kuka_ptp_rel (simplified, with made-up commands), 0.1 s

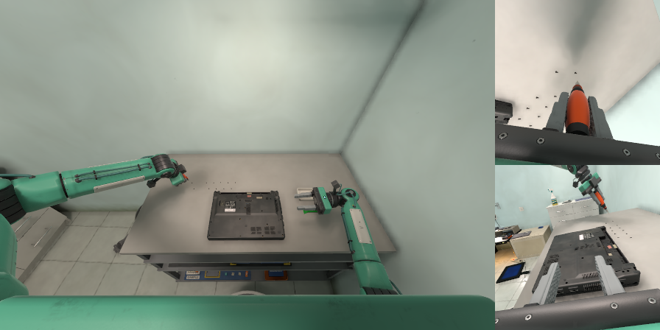R joints 10 18 5 79 -80 99 -90, 526 -227 119, -1 99 -12, 100 1 0, 50. L joints 73 53 -99 98 50 -52 0, 662 320 128, 47 0 -88, 77 49 41, 26. Torso joints 767. Base. Head 0 46. Camera 136 0 759, 69 0 -72, 0 -100 0

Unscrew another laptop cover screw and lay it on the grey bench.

L: PTP_REL {A1 1.16, A2 -0.53, A3 -1.12, A4 -0.01, A5 1.87, A6 -0.10, A7 -6.76}
L: GRIP(0.0)
